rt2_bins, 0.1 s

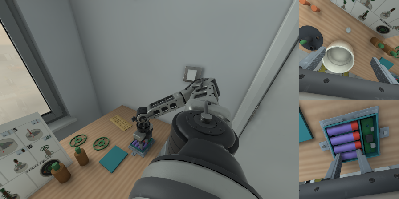R 259 -417 839, 1 -1 -100, -16 -99 0, 36. L 493 15 1061, 0 0 -100, 15 -99 0, 110. Base. Camera 76 -82 1334, 36 -80 -47, -91 -40 0

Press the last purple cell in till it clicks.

0 128 128 132 128 128 128 172 128 128 128 128 128 128 0 128 128 128
